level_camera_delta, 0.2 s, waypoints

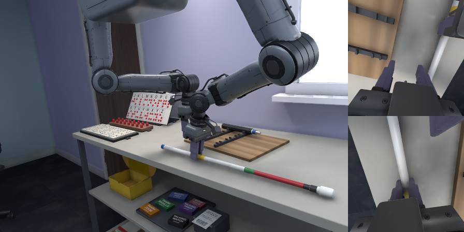R 54 337 852, -13 98 13, 70 0 71, 16. L 47 289 975, -2 100 1, -73 -1 -68, 50. Base. Camera 358, -2 21 98, 100 8 0

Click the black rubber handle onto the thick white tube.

R500500500500500500484 L554495528500502500500 B500500500
